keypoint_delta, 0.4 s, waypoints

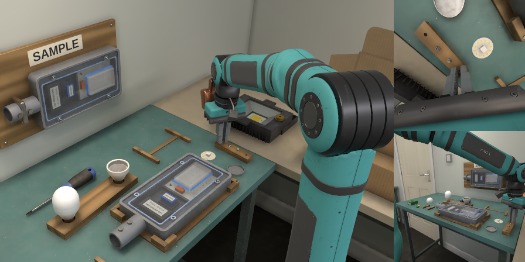R 112 719 1054, 0 100 0, -93 0 -38, 8. Camera 751, 3 55 83, 100 -5 0

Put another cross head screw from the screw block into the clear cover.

R498471498493500498508500502
